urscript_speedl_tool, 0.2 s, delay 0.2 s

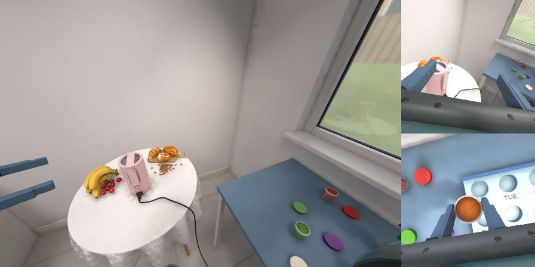R 634 484 162, 34 93 15, 40 0 -92, 47. L -388 254 233, 64 19 75, 76 1 -65, 110. Base. Camera 1388, 0 51 86, 100 0 0

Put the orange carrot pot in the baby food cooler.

speedl(in_tool([-0.002, 0.009, 0.008, 0.00, 0.00, 0.00]), a=5) # right
rq_move(168) # right
speedl(in_tool([0.000, 0.000, 0.000, 0.00, 0.00, 0.00]), a=5) # left
rq_move(0) # left
set_base([0.000, 0.000, 0.00])
